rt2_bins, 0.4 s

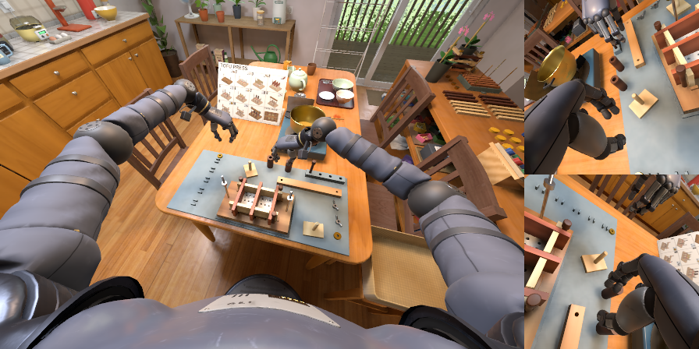R 591 -40 167, 2 1 -100, 43 90 2, 34, tips 15 22 124, 23 72 126, 6 71 125, -10 41 66, -22 40 59. L 663 205 201, 0 0 -100, -9 100 0, 30, tips 15 -24 124, 24 -69 126, 7 -69 125, -10 -40 66, -22 -39 59. Base. Camera 124 6 701, 59 5 -81, 8 -100 0

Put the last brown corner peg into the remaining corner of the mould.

0 155 60 124 127 131 128 164 128 128 128 128 128 128 128 128 128 128 128 128 129 127 129 128 128 128 128 128 128 175 128 128 128 128 128 128 128 128 128 128 128 128 128 128 128 128 128 128
